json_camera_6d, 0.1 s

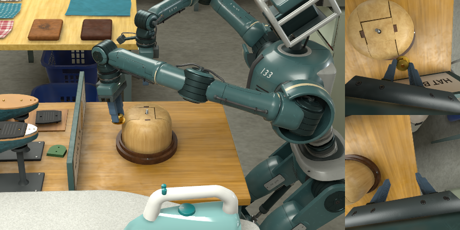R -95 -133 2005, -4 86 51, -8 -51 86, 69. L -168 1 1765, 13 88 46, -30 48 -83, 31. Base. Camera 1039, 3 -86 -51
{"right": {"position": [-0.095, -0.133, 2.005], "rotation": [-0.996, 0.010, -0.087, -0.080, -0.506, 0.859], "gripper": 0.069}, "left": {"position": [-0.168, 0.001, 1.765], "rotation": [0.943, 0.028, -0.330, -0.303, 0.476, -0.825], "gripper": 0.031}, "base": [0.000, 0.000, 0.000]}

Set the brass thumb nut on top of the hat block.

{"right": {"position": [-0.095, -0.133, 2.005], "rotation": [-0.996, 0.010, -0.087, -0.080, -0.506, 0.859], "gripper": 0.069}, "left": {"position": [-0.154, -0.012, 1.766], "rotation": [0.987, -0.161, -0.008, 0.076, 0.508, -0.858], "gripper": 0.000}, "base": [0.000, 0.000, 0.000]}
